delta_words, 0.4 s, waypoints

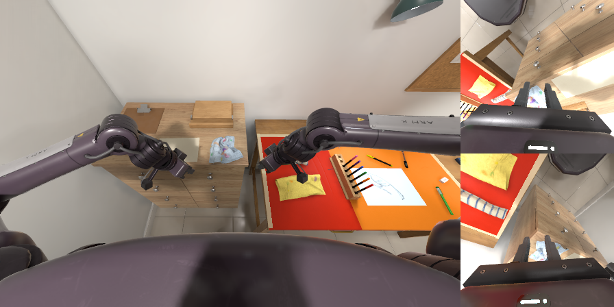R 135 518 298, -24 93 29, -76 0 -65, 30. L -160 521 279, 24 93 29, -77 0 64, 30. Base. Head 0 56. Camera 1528, 0 83 55, 100 0 0

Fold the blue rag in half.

R right 5 up 1 near 4 tipaway 0 L right 5 up 2 near 4 tipaway 0 B522533500 E499500
